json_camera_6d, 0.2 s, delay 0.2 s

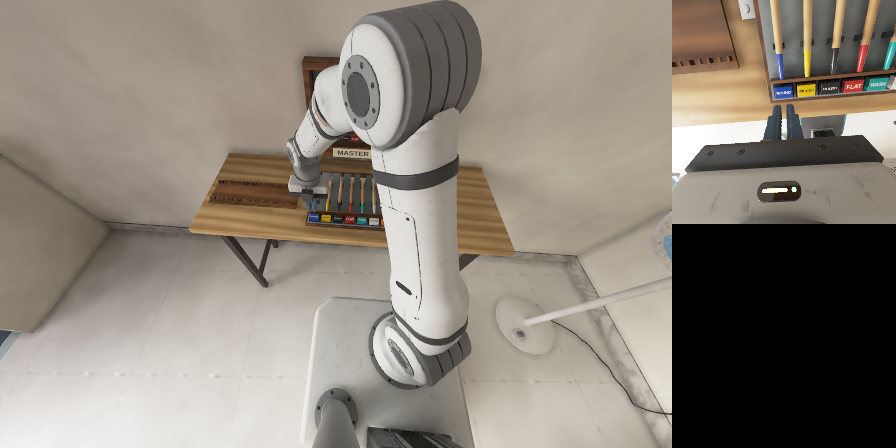R -77 -54 731, 0 56 83, 100 7 -5, 7. Base. Camera 655, 0 -56 -83
{"arm": {"position": [-0.077, -0.054, 0.731], "rotation": [0.088, -0.826, 0.557, 0.996, 0.073, -0.049], "gripper": 0.007}, "base": [0.000, 0.000, 0.000]}

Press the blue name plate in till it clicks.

{"arm": {"position": [-0.082, -0.045, 0.647], "rotation": [0.088, -0.823, 0.561, 0.996, 0.074, -0.048], "gripper": 0.065}, "base": [0.000, 0.000, 0.000]}
